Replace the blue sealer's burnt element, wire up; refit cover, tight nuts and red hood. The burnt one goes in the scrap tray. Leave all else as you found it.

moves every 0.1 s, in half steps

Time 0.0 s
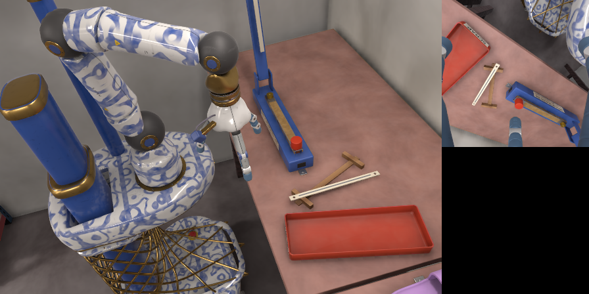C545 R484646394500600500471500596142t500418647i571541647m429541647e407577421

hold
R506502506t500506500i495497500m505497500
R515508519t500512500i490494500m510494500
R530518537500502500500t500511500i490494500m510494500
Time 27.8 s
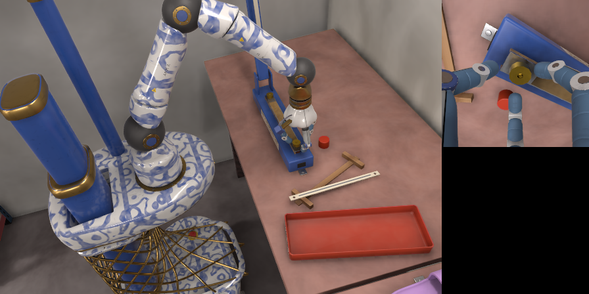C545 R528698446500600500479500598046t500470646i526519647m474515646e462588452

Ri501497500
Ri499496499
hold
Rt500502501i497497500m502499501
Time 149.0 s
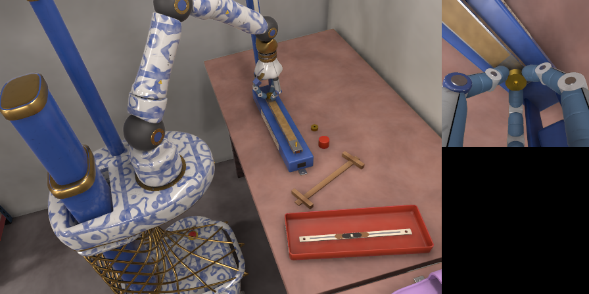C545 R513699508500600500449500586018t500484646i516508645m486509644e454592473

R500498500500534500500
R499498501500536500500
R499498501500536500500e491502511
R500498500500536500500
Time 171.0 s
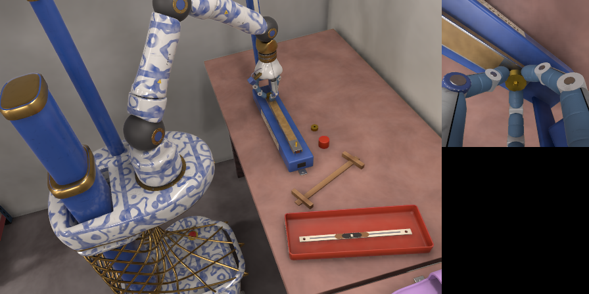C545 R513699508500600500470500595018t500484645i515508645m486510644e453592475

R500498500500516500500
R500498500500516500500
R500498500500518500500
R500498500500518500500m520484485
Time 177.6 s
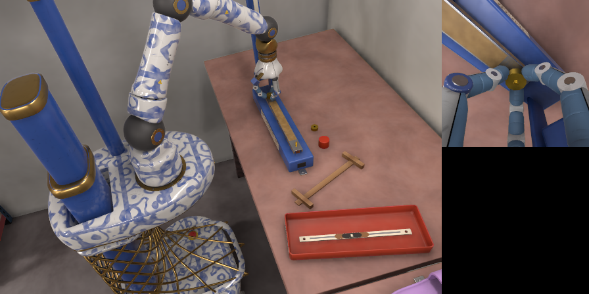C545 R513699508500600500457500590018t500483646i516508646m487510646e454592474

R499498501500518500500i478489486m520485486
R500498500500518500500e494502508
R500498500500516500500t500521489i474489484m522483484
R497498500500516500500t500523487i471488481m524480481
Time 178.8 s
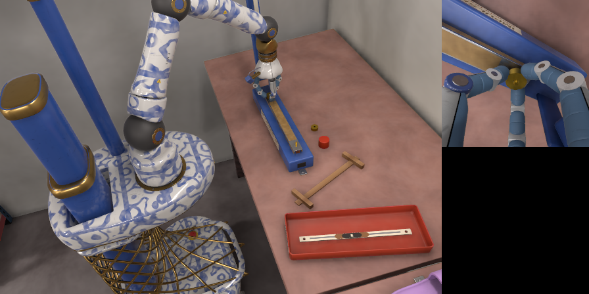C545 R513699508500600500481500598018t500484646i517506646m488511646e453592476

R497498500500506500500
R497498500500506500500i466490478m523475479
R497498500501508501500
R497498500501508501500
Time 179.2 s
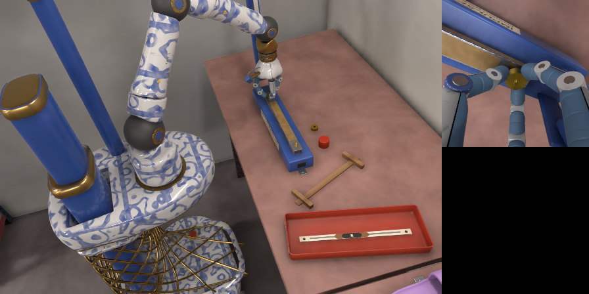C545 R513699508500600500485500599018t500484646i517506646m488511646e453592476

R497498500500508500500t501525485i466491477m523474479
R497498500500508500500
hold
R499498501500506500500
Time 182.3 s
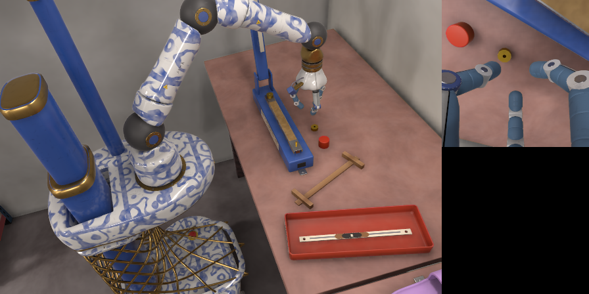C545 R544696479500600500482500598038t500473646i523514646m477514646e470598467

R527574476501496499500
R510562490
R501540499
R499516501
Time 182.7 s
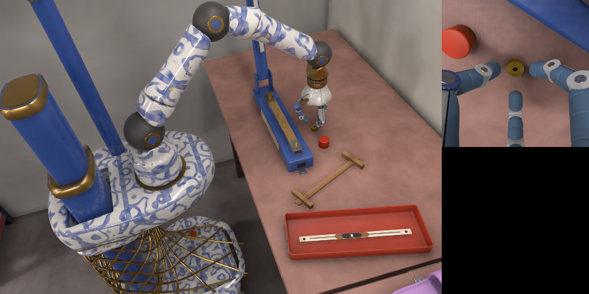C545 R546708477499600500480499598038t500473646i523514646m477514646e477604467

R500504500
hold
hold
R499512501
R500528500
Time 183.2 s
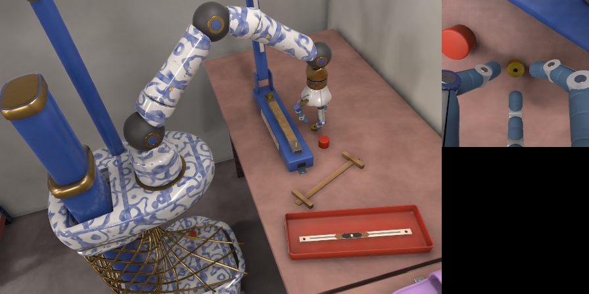C545 R546709478500600500480500598038t500473646i523514646m477514646e477605467

R500536500
R501532501
R500518500
R500506500
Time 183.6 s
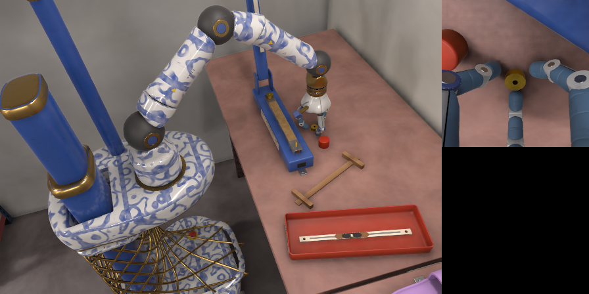C545 R547715478500600500480500598038t500473646i523514646m477514646e479608468

hold
hold
Rt500502500i498499500m502499500
Rt500504500i496498500m503498500
Rt500504500m503498500
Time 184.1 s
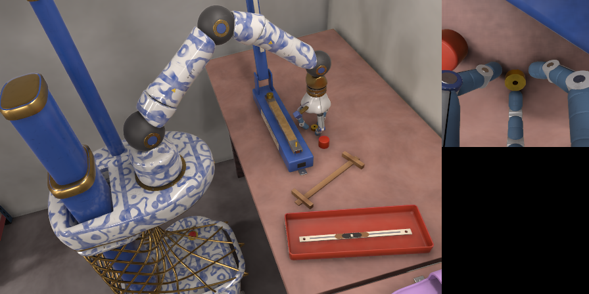C545 R546715478500600500480500598035t500475646i522513646m478513646e479608468

Rt500504500i496498500m503498500
Rt500504500i496498500m503498500
Rt500504500i496498500m503498500
Rt500504500i496498500m504498500
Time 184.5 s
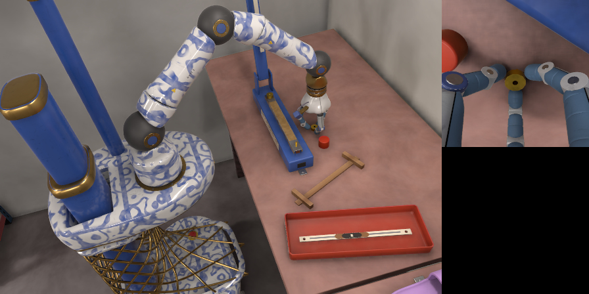C545 R546715478500600500480500598025t500480646i517510646m482511646e479607468

Rt500504500i496498500m504498500
Rt500505500i496497500m504498500
Rt500502499i498498499m502498499
Rt500505497i494496496m507496496
Rt500508496i489494494m511494494
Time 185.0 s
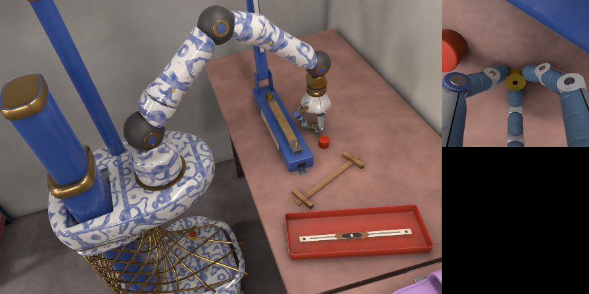C545 R546715478500600500480500598020t500482646i515509646m484509646e479607468

Rt500508496
hold
hold
R500484500i490494495
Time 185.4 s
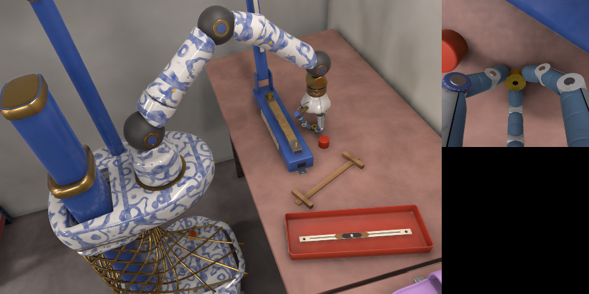C545 R546715478500600500480500598019t500483646i515509646m484509646e479608468

R500466500500498500500
R500438500500494500500
R499418499500490500500e472468491
R492406489500486500500
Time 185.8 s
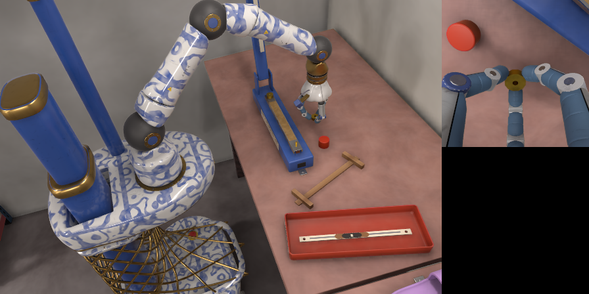C545 R546701477500600501475499597019t500483646i515509646m484509646e475602466

R483410474499482501500
R468436447499480501500
R452468424500480500500
R445488411500480500500
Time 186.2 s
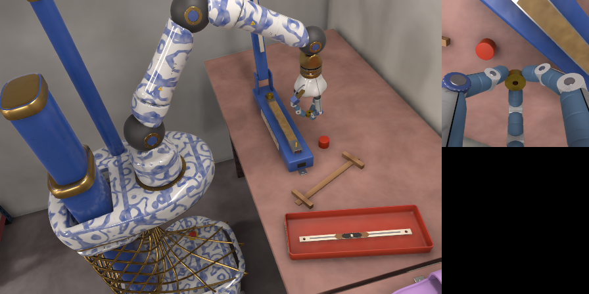C545 R538689465501600501461500592019t500483646i515509646m484509646e466592458

R444496410499482501500
R446500416499484501500
R452502424499484501500
R467508446499488501500
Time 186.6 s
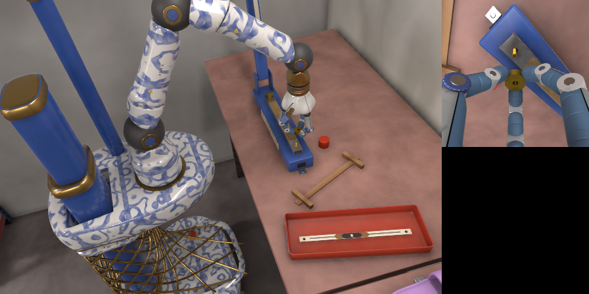C545 R527690448500600500450500587019t500483646i515509646m484509646e458585449

R482516470499492501500
R492512489
hold
hold
hold
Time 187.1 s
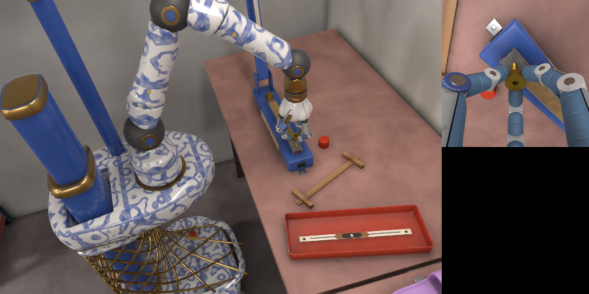C545 R526692445500600500448500586019t500483646i515509646m484509646e458584447

hold
Ri490495495m509493495
R500502500
R501506499
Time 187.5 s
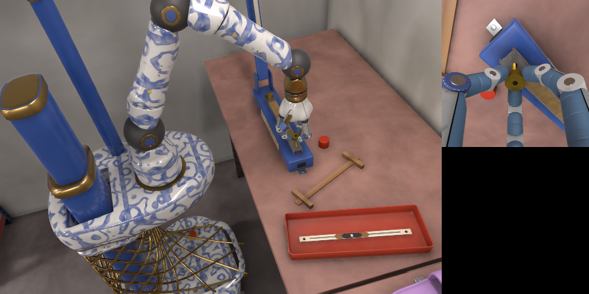C545 R526692445500600500448500586019t500483646i514509646m484509646e458584447

R501508499
R501510499
R500510500
R500510500
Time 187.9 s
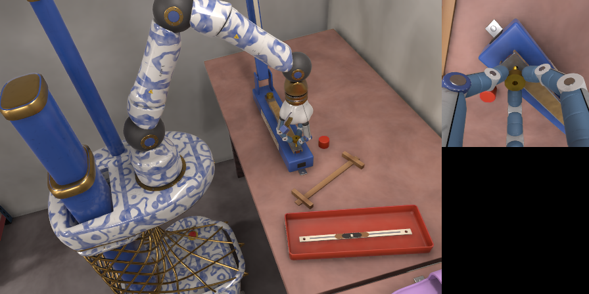C545 R526694445500600500448500586019t500483646i514509646m484509646e459585448

R500510500i491494495m510495495
R500510500
R500510500e503504509
R500510500e503504509
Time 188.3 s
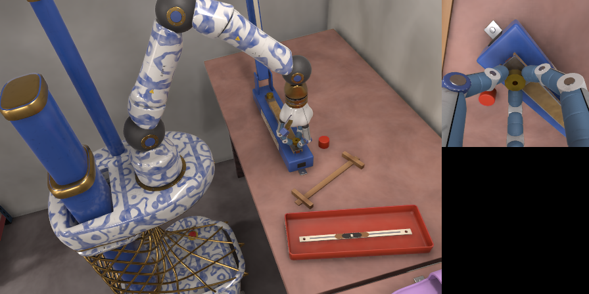C545 R526696445500600500448500586019t500483646i515509646m484509646e460586449

R500510500e504502504
R501508499
R500506500
R500504500
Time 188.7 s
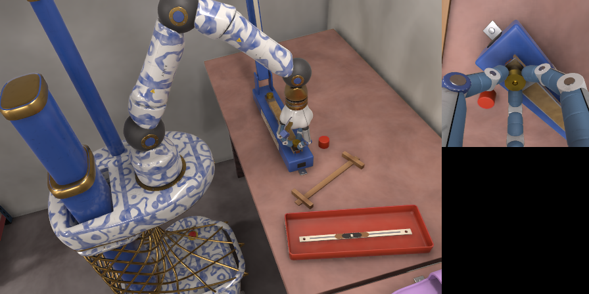C545 R526698445500600500448500586019t500482646i515509646m484509646e461586449

hold
hold
R500500500500516500500
R500500500500532500500
R500500500500538500500
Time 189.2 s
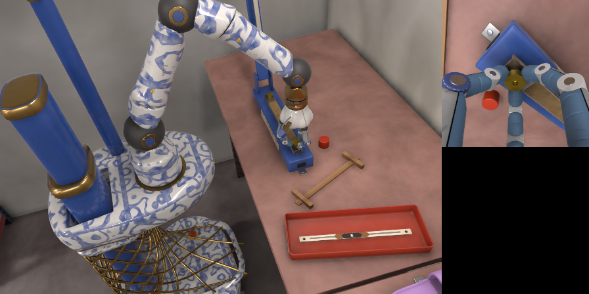C545 R526698445500600500458500591019t500483646i515508646m484509646e461586450

R500502500500540500500
R500502500500540500500
R500502500500536500500
R500502500500522500500
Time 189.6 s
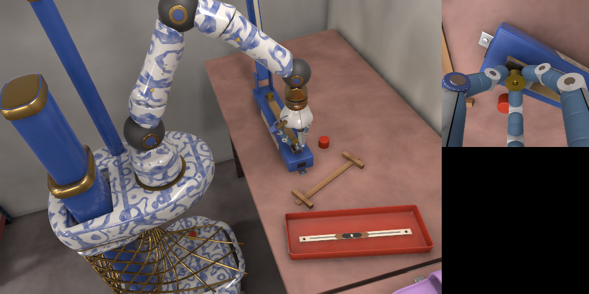C545 R526698445500600500486500599019t500483646i515508646m485509646e461587451

hold
R500500500500502500500
hold
hold
R500502500t500506498i492497497m507495497
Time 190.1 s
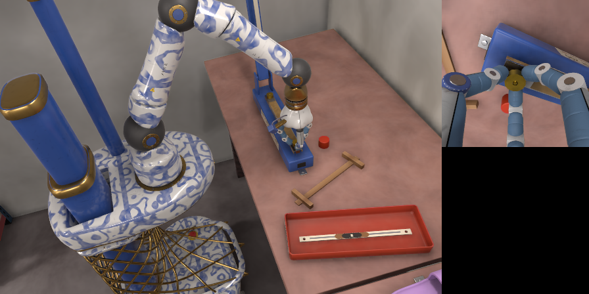C545 R526698445500600500490500599019t500483646i515508646m485509646e461587452

Rt500502499i497499499m502498499
Rt500499500i501500500m499500500
Rt500499500i501500500m499501500
Rt500498500i502501500m499501500
Rt500498500i502501500m498501500
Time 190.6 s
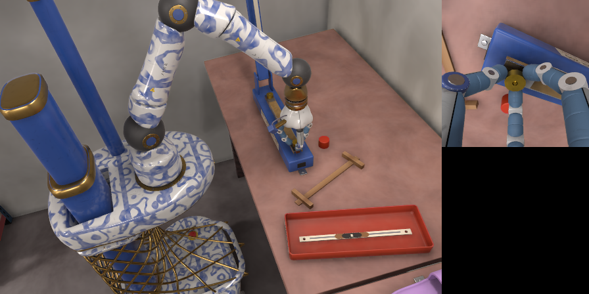C545 R526698445500600500490500599023t500480646i517509646m483510646e461587452

Rt500494500i506503500m495503500
Rt500491500i508505500m492504500
hold
Rt500495500i505503500
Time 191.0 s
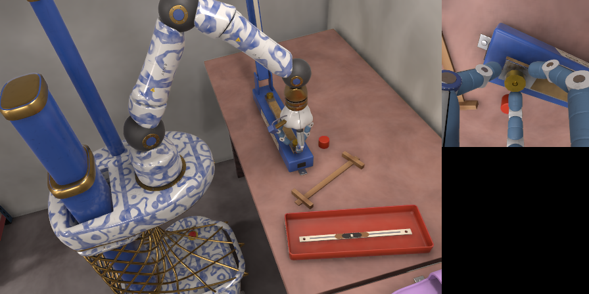C545 R526699445500600500490500599039t500472646i524513646m476514646e461587452

hold
hold
R501500499500498500500
R514498495500488500500
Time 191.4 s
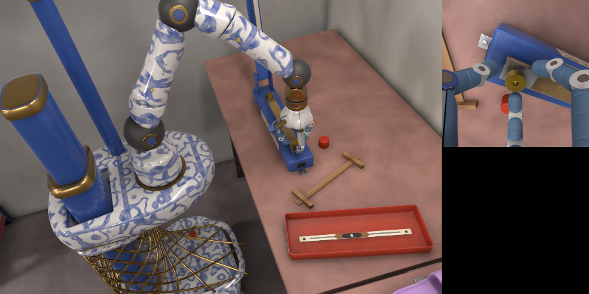C545 R527699445500600500488500599044t500470646i526515646m475514646e462587452

R530498493500480500500
R531500503500486500500
R527500513
R530500510i495499499
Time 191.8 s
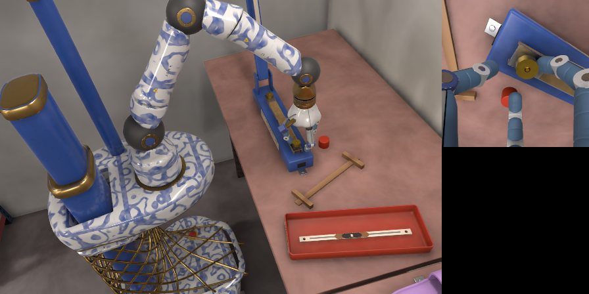C545 R532698446499600500480500598048t500470646i532518647m475514646e465589452

R534500501i492498499
R529500486i491495499
R520500478i493493498e513510499
R508500470i495493498e507504496
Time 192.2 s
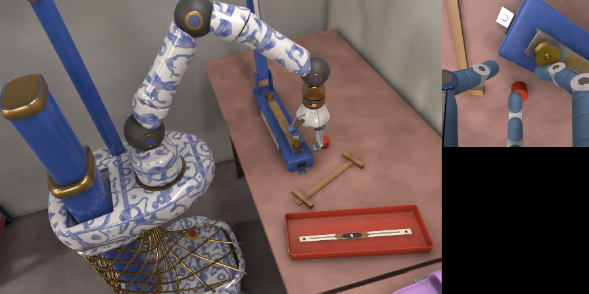C545 R538698444500600500480500598043t500470646i522520646m475514646e469592452

R494502467i497493499
R479502473i503492501
R471502484500498500500i508494502
R469502499i511498503
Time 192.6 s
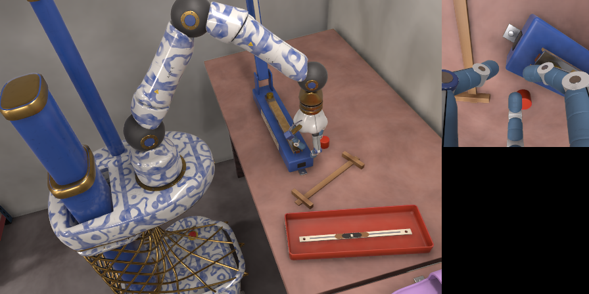C545 R534698439500600500480500598037t500470646i518508644m475514646e468590450

R470502512i512502503
R478502524i511505503
R490502530i509505503
R505500531i506507502
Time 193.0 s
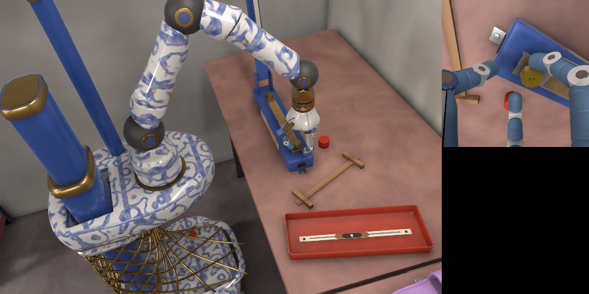C545 R530699444500600500479500598046t500470646i533508647m475514646e465588451

R518500527i502507501
R528500515i497506500
R532500502i493503499
R530502488i488500499
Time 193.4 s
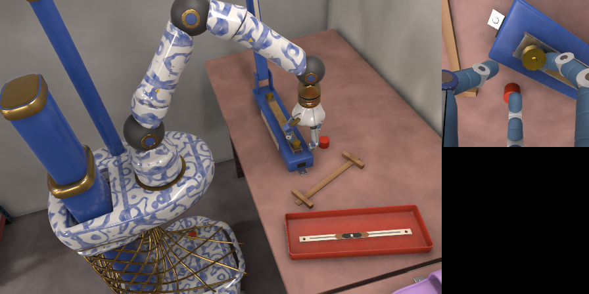C545 R535698446499600500479500598052t500470646i537521648m475514646e468591452

R523502475i486498498
R510500468i486493497
R498500466i488492497
R482500470i494489498
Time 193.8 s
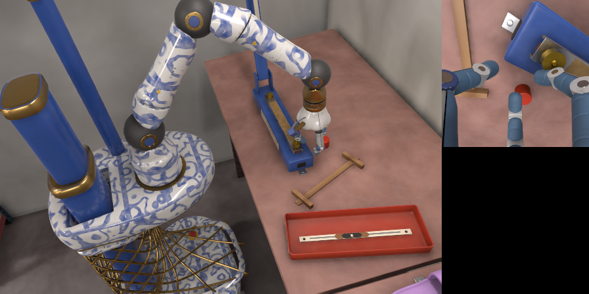C545 R537698441500600500480499598041t500470646i515521644m475514646e470592451

R472502480i501491500
R468502498i508494502
R469504511i512499504
R477504522i516502506
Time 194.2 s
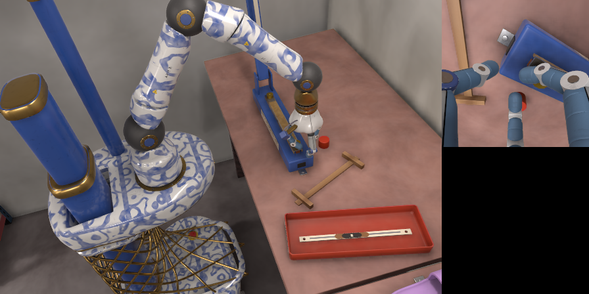C545 R531698440500600500480500598034t500470646i515504641m475514646e466589449

R488504531i517508507
R504504533i517510506e500504520
R518504530i512513505
R529504519i503512502
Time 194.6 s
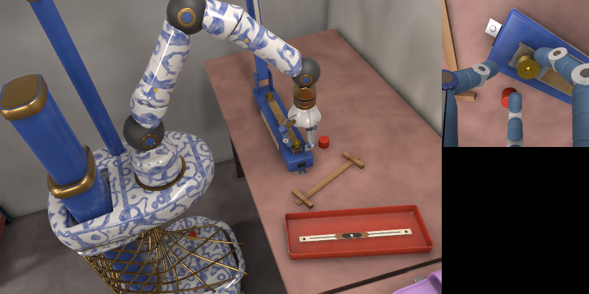C545 R532699446499600500479500598052t500470646i540511648m475514646e466589452

R532500502i496508501
R530500488i489505499
R526500481i482502498
R515500472i475497497
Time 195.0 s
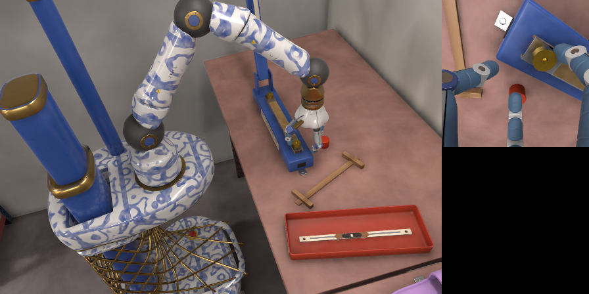C545 R536699444499600500479500598062t500470646i551526649m475514646e469592452

R503500469i468492496
R492498474i463487494
R483498480i462481492
R480500491i463476491
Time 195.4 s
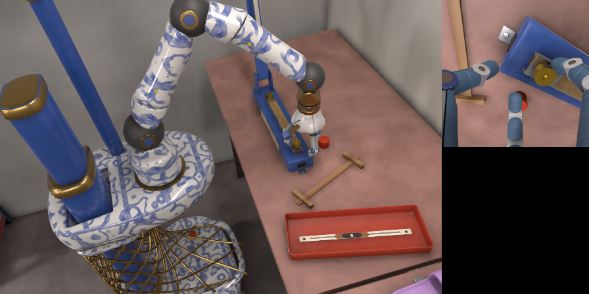C545 R532699440499600500479499598055t500470646i536529648m475514646e468590450

R482500504i465475489
R490498521i468481488
R497496528i473488488
R504496521
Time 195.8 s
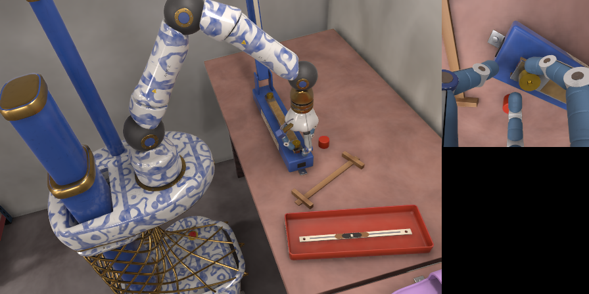C545 R529699443499600500479500598040t500470646i524504645m475514646e465588450

Ri476499490
Ri478503491
Ri479506492
Ri480508493
Ri481510494
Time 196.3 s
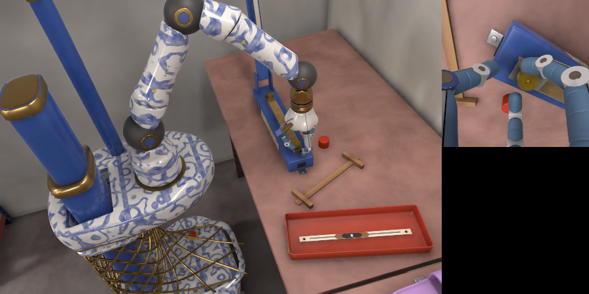C545 R529699443499600500479500598039t500470646i523502644m475514646e465588451

R506486506i482512494
R501480504i482513495
R490482510i482514495
R483490517i484510495
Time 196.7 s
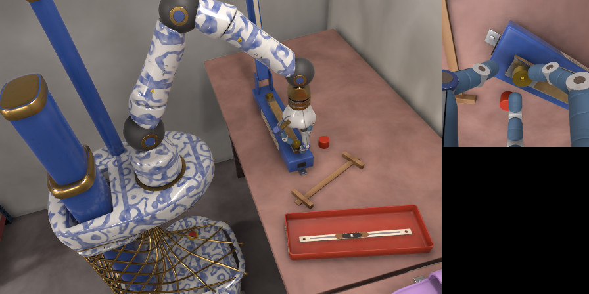C545 R527697444500600500479500598038t500470646i514516643m475514646e462587450

R488504514i488506495
R494516506i506501502
R500514500i514500505
Ri516497505
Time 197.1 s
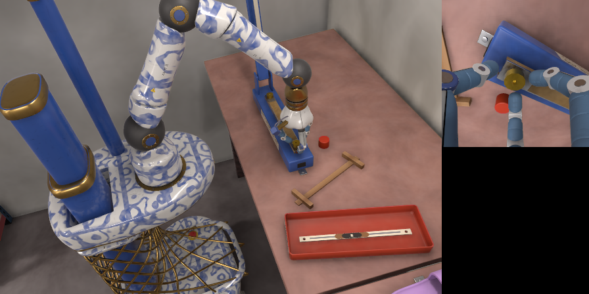C545 R526699446500600500479500598040t500470646i518518644m475514646e462587451

Ri511497503
hold
R501498499i502499501
R514498495
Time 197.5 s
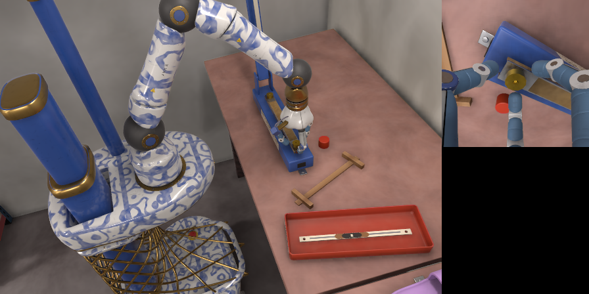C545 R527699445500600500479500598044t500470646i526515646m475514646e462587451

R527498493
R531498503
R527498513e514512514
R528500512
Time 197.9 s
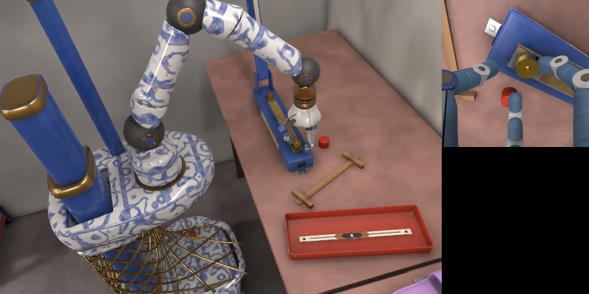C545 R532698446499600500479500598048t500470646i531518648m475514646e466589452

R532500502i493497498
R530500485i492495498
R523500475i493493498
R509500469i495492498
